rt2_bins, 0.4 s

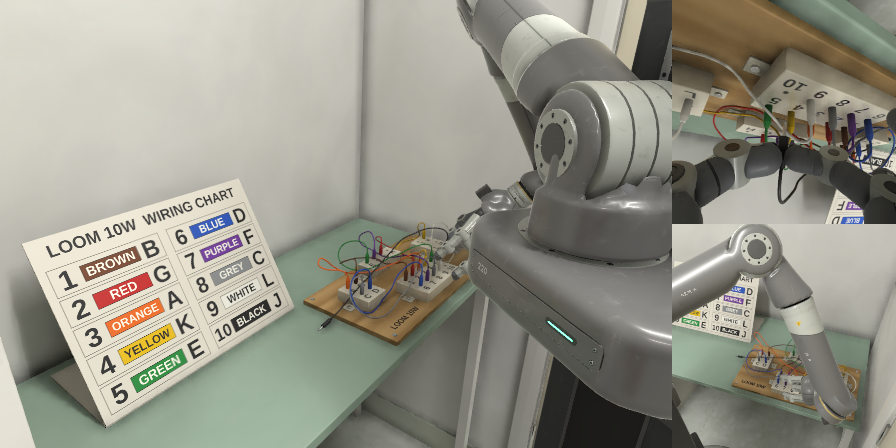R -79 -509 97, 64 -34 -68, 45 89 -2, 1, tips 0 -14 158, 30 94 176, 0 11 161, -30 94 177. Base. Camera 464 377 562, -27 -88 -38, -96 29 1

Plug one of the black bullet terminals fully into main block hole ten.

0 127 128 111 127 121 128 254 128 128 128 128 128 128 128 128 128 128 128 128 128 128 128
